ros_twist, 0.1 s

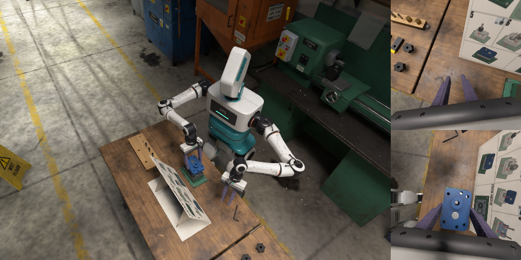R 440 47 1003, 7 25 -97, 97 -22 1, 82. L 488 341 999, 33 8 -94, 22 -98 0, 32. Base. Camera 1111 630 2310, -50 -44 -75, -69 72 4

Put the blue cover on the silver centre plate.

right_twist: {linear: {x: -0.002, y: 0.003, z: -0.026}, angular: {x: 0.00, y: 0.00, z: 0.00}}
right_gripper: {position: 0.072}
left_twist: {linear: {x: 0.000, y: 0.000, z: 0.000}, angular: {x: 0.00, y: 0.00, z: 0.00}}
left_gripper: {position: 0.032}
cmd_vel: {linear: {x: 0.000, y: 0.000}, angular: {z: 0.00}}
